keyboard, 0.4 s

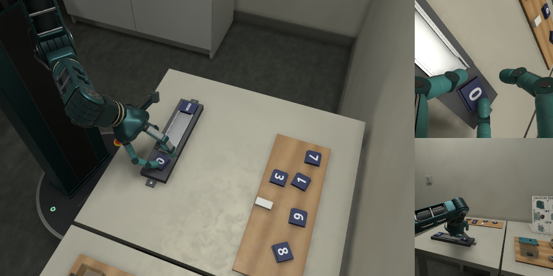R -114 808 531, 63 72 -28, -4 -33 -94, 47, tips 0 -34 152, 28 16 153, -25 14 151. Camera 1606, 0 81 59, 100 0 0

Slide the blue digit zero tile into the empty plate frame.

> d2 r6 s4 i1 e7 j2 z11 middle -3 2 1
